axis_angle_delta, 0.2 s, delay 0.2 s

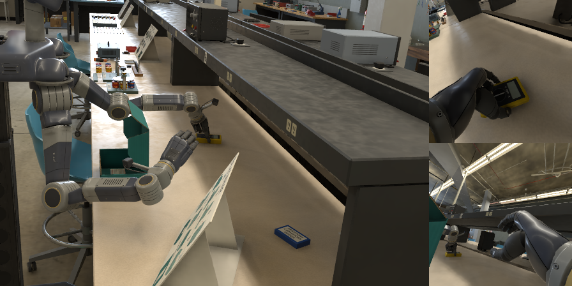R 468 -312 1091, 46 85 -25, 42 5 91, 52, tips 15 13 124, 21 80 125, 4 80 125, -12 81 121, -27 82 109. L 749 292 904, 37 -10 -93, -25 -97 1, 42, tips 15 -8 125, 15 -87 126, 6 -44 63, -10 -41 57, -22 -41 52. Base. Camera 111 -1727 1623, 30 90 -33, 95 -29 7

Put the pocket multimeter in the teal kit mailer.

right position: 0.0 0.0 0.0; rotation: -0.86 -0.51 -0.03 0.1; gripper: 5.2; thumb: 0.0 0.0 0.0; index: 0.0 0.0 0.0; middle: 0.0 0.0 0.0; ring: 0.0 0.0 0.0; little: 0.0 0.0 0.0
left position: -1.6 -0.7 4.4; rotation: 0.05 -0.19 -0.98 3.1; gripper: 2.7; thumb: 0.1 -2.6 -0.3; index: 0.2 2.7 -0.3; middle: 0.0 -0.1 0.0; ring: 0.0 0.0 0.0; little: 0.0 -0.1 -0.1
base: 0.0 0.0 0.0
